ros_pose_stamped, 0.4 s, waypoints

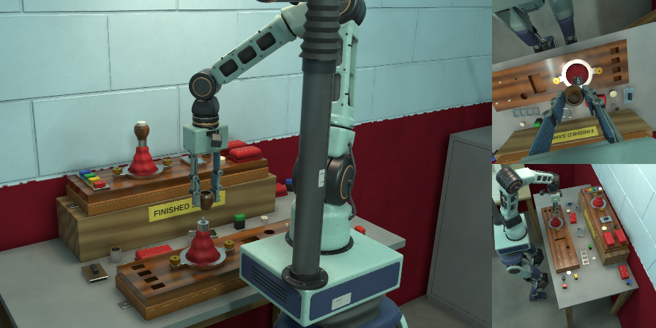R 332 109 231, 1 -1 -100, -3 100 -1, 42. Base. Camera -784 778 751, 77 -55 -32, -57 -82 3
pose: {position: {x: 0.3323, y: 0.1093, z: 0.2307}, orientation: {x: -0.017, y: 1.000, z: -0.004, w: 0.003}}
gripper: {position: 0.0420}
base: {forward: 0.0000, left: 0.0000, turn_left: 0.000}

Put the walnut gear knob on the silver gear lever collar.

pose: {position: {x: 0.3210, y: 0.1243, z: 0.2265}, orientation: {x: -0.058, y: 0.998, z: 0.002, w: 0.000}}
gripper: {position: 0.0342}
base: {forward: 0.0003, left: 0.0004, turn_left: 0.000}
